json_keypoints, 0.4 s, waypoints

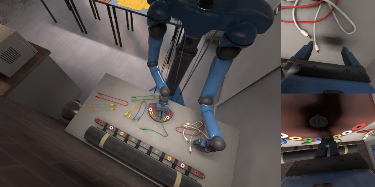R 460 25 48, 68 23 -70, -32 95 0, 14. L 540 366 78, 0 0 -100, 0 100 0, 94. Base. Camera 772 5 1080, -38 -20 -90, -43 90 -1
{"right": {"points": [378.4, -2.2, 131.8, 465.7, 9.1, 48.4, 454.7, 41.7, 48.4]}, "left": {"points": [539.9, 366.2, 197.8, 540.0, 423.3, 77.9, 540.0, 309.3, 77.8]}, "base": [0.0, 0.0, 0.000]}

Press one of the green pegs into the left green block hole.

{"right": {"points": [378.5, -1.7, 132.9, 462.3, 15.9, 48.3, 455.7, 35.1, 48.1]}, "left": {"points": [541.3, 367.1, 197.2, 541.3, 424.1, 77.2, 541.3, 310.1, 77.2]}, "base": [0.0, 0.1, 0.000]}
